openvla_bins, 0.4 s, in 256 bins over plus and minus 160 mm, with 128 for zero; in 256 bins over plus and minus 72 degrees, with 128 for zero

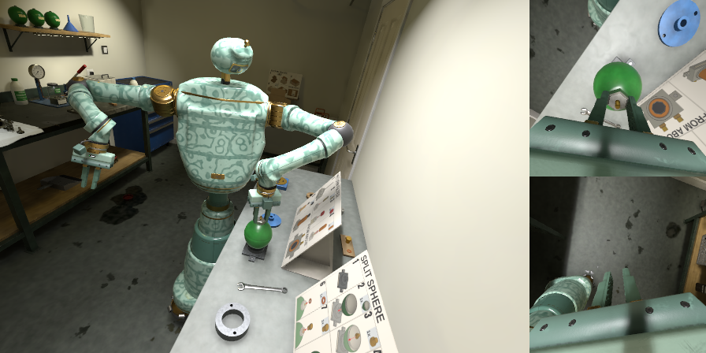R -607 27 860, -29 94 16, -91 -22 -34, 19. L -15 160 933, -15 87 47, 95 -1 32, 32. Base. Camera 733, 14 -87 -47

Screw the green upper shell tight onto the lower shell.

128 128 128 128 128 128 44 128 128 128 125 144 136 56 128 128 128
